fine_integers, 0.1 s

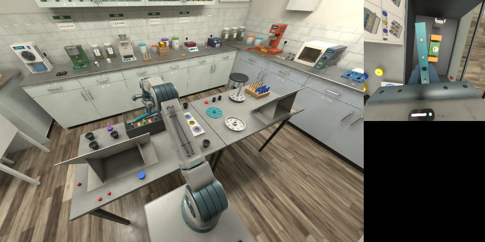R 715 50 1025, -4 13 -99, 98 21 -1, 21. Base. Camera -3 115 1622, 64 -30 -71, -42 -91 0
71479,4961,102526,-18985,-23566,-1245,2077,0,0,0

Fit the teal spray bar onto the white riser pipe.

73971,8423,101109,-20499,-22296,-1481,976,2,0,2
